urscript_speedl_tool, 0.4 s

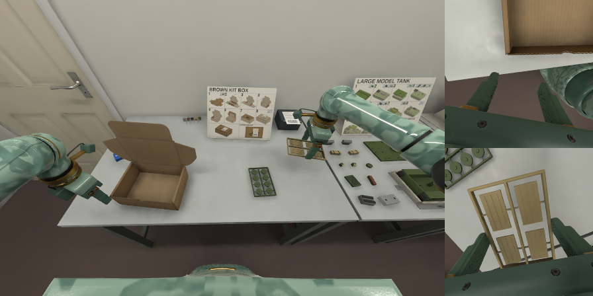R 343 449 401, 0 100 -1, 23 1 97, 93. L -387 445 191, 0 100 0, 94 0 -35, 60. Base. Head 0 49. Camera 1399, 0 75 66, 100 0 0

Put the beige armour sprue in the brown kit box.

speedl(in_tool([0.000, 0.000, 0.000, 0.00, 0.00, 0.00]), a=5) # right
rq_move(50) # right
speedl(in_tool([0.000, 0.000, 0.000, 0.00, 0.00, 0.00]), a=5) # left
rq_move(116) # left
set_base([-0.031, 0.177, -0.051])
set_head([0.00, 0.00])
